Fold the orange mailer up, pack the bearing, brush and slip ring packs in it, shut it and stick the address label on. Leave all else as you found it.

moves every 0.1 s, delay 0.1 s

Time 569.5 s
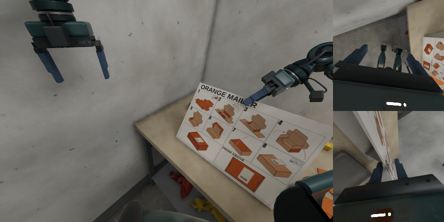C537 R574560340434575507437450441025e630542267 L444533330500600500597500523110e407491265

hold
R500500500
hold
hold
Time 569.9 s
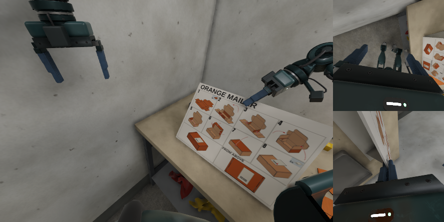C537 R573560340434575507437450441003e630542267 L444533330500600500597500523110e407491265

hold
R500499500500500500500
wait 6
R498493501
R495488504500499500500
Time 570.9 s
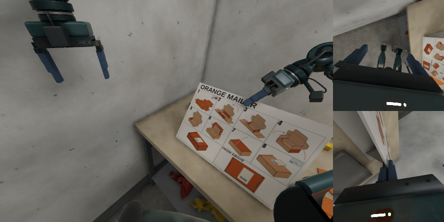C537 R573560340435575507437451440003e630542267 L444533330500600500597500523110e407491265

R486490511500497500500
R477495518500495500500
R472498522499494501500
R472499523499494501500
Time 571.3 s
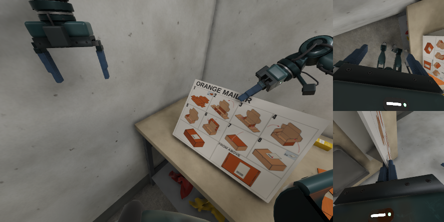C537 R566557346434575504440451437003e626532276 L444533330500600500597500523110e407491265

R473500522500494500500
R473499522500494500500
R472499522500494500500
R472499522500495500500
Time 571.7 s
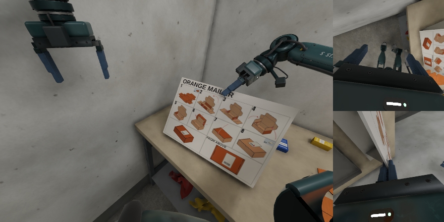C537 R554557355434575497446450432003e617524289 L444533330500600500597500523110e407491265

R472499522500495500500
R473499522500494500500
R473499522500494500500
R474500521500495500500
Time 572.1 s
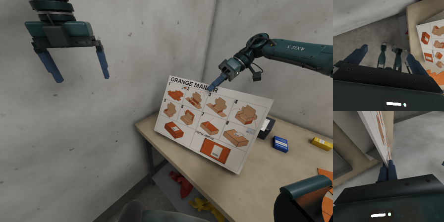C537 R542557365435575491453450427003e605520301 L444533330500600500597500523110e407491265

R482504514500496500500
R491509507
R498507502
R500503500500500500531
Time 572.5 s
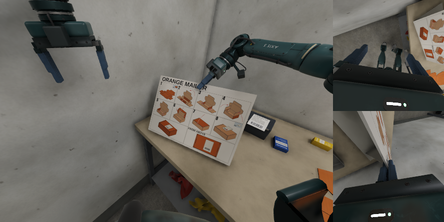C537 R536560370435575489456451425003e599521306 L444533330500600500597500523110e408491265

hold
hold
R500500500
hold
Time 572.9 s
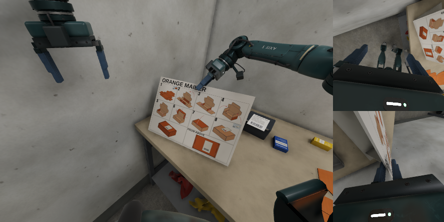C537 R536560370435575489456451425022e599521306 L444533330500600500597500523110e408491265

hold
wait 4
R500501500
hold
hold
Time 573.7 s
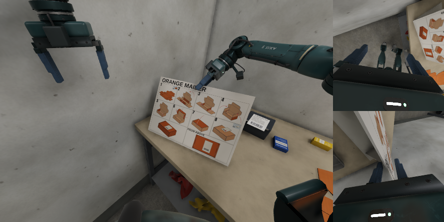C537 R535560370435575488456451425034e599521306 L444533330500600500597500523110e407491265

hold
R505492502
R510483505
R515472505
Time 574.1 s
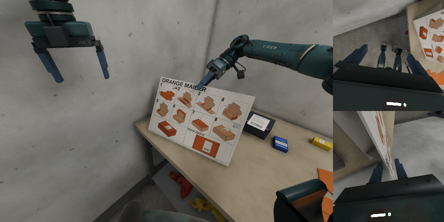C537 R538557371435575489456451425034e598520306 L444533330500600500597500523110e407491265

R517465502
R514460493
R509461483e507484487
R504464475e513485482
